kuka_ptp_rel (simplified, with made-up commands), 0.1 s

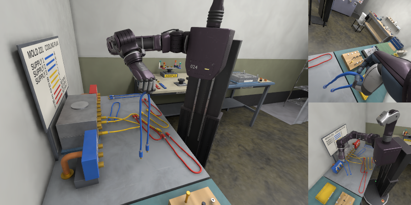R joints 77 54 -72 115 102 -66 -23, 423 -90 362, -4 1 -100, 14 99 0, 1, tips 15 26 91, 16 42 92, 6 38 53, -9 36 47, -18 35 43. Torso joints 841. Base. Camera 821 202 572, -76 -48 -44, -57 82 7

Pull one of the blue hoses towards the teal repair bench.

GRIP(0.0)
